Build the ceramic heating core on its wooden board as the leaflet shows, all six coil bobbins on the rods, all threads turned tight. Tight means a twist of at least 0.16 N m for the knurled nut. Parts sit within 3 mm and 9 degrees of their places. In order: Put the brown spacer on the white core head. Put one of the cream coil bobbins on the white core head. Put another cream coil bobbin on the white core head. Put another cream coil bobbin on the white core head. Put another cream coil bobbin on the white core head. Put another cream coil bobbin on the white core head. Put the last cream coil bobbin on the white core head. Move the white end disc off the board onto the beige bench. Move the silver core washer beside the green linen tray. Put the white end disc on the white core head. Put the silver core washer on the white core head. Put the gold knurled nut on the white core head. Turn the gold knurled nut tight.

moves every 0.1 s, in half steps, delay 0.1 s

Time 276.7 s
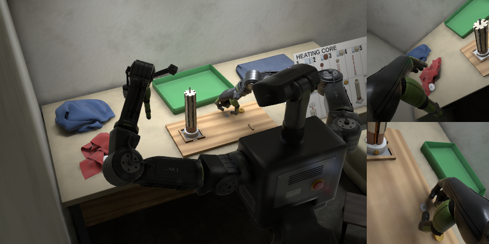C538 R535788628500600500417500555018t517524607i517570608m507543574r490540566l479539560e629732596 L456713544500600500537500407096t515512623i521394624m504394625r487393622l472396602e451695452

R504518498
R502508497
hold
hold
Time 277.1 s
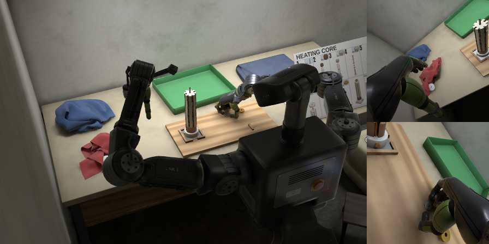C538 R535791628500600500417500555018t517524607i517570608m507543574r490540566l479539560e629733596 L456713544500600500537500407096t515512623i521394624m504394625r487393622l472396602e451695452

hold
Rt500505500i500495500
hold
Ri501495500
Ri501495500
Ri501495500
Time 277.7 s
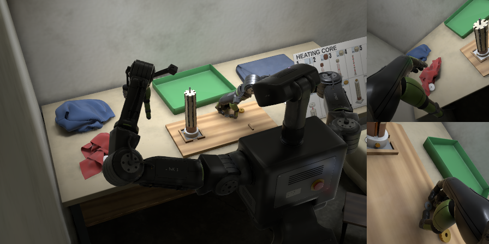C538 R535791628500600500417500555011t517528607i517566608m507543574r490540566l479539560e629733596 L456713544500600500537500407096t515512623i521394624m504394625r487393622l472396602e451695452

Rt500497500i500495500
Rt500496500i500495500
Ri500495500
Ri501495500
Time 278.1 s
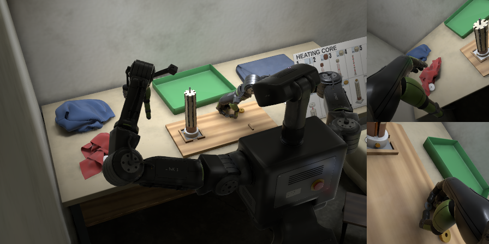C538 R535791628500600500417500555010t517527607i518560608m507543574r490540566l479539560e629733596 L456713544500600500537500407096t515512623i521394624m504394625r487393622l472396602e451695452

Ri501495500
Ri501495500
Rt500501500i500499500
Rt500504499i500498498m500500499r500500499l500500499
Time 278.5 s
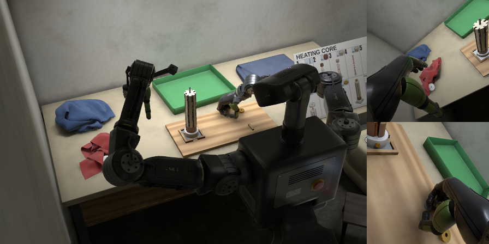C538 R535791628500600500417500555008t517525607i519553608m507543574r490540566l479539560e629733596 L456713544500600500537500407096t515512623i521394624m504394625r487393622l472396602e451695452

Rt501505500i500498500m499500500r499500500l501500500
Rt500505500l501500500
Rt500505500m500500501r500500501
Rt500505500
